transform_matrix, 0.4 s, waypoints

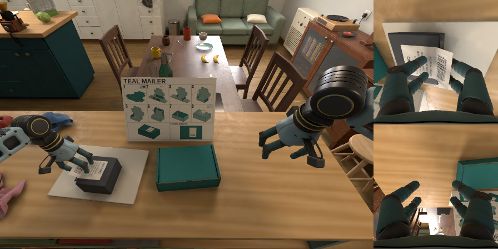R 403 -250 283, 17 0 -98, 0 100 0, 60, tips 18 -38 131, 19 39 131, -19 39 131, -19 -39 131. L 452 388 99, -2 -23 -97, 9 97 -23, 31, tips 19 23 131, 19 -24 131, -19 -23 131, -19 22 131. Base. Head 0 47. Camera 133 0 671, 68 0 -73, 0 -100 0
right matrix: -0.985 -0.003 0.173 0.403 -0.003 1.000 -0.003 -0.250 -0.173 -0.003 -0.985 0.283; gripper: 0.060; thumb: 0.018 -0.038 0.131; index: 0.019 0.039 0.131; middle: -0.019 0.039 0.131; ring: -0.019 -0.039 0.131
left matrix: -0.996 0.090 -0.022 0.452 0.092 0.969 -0.229 0.388 0.000 -0.230 -0.973 0.099; gripper: 0.031; thumb: 0.019 0.023 0.131; index: 0.019 -0.024 0.131; middle: -0.019 -0.023 0.131; ring: -0.019 0.022 0.131
base: 0.000 0.000 0.000
head: 0.002 0.819

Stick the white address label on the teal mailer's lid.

right matrix: -0.985 -0.003 0.173 0.403 -0.003 1.000 -0.002 -0.250 -0.173 -0.003 -0.985 0.283; index: 0.019 0.038 0.131; middle: -0.019 0.038 0.131; ring: -0.019 -0.038 0.131
left matrix: -0.996 0.091 -0.022 0.452 0.093 0.969 -0.229 0.389 0.000 -0.230 -0.973 0.103; gripper: 0.019; thumb: 0.019 0.016 0.131; index: 0.019 -0.018 0.131; middle: -0.019 -0.015 0.131; ring: -0.019 0.014 0.131
